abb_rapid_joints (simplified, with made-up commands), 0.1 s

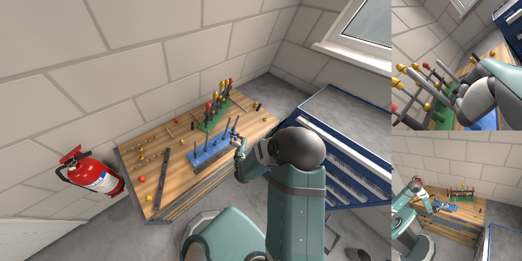R joints -50 47 131 -84 89, 394 449 149, 5 100 -7, 100 -6 -2, 0, tips 21 45 81, 17 48 125, 6 44 75. Torso joints 651. Base. Head 53 54. Camera -16 232 763, 35 47 -81, 80 -60 0
MoveAbsJ [-49.8,47.3,130.6,-83.7,88.6], v10, fine, tool0;
g_MoveTo 0.0;
Set_thumb [21.4,44.6,80.7];
Set_index [17.2,47.8,124.5];
Set_middle [5.9,43.8,74.6];
Set_torso [651.0];
Set_base [0.0,0.0,0.0];
Set_head [53.4,54.4];

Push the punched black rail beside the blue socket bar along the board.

MoveAbsJ [-51.0,43.5,133.5,-78.1,80.8], v300, fine, tool0;
Set_thumb [21.3,44.6,80.7];
Set_index [17.1,47.9,124.8];
Set_middle [5.9,43.8,74.5];
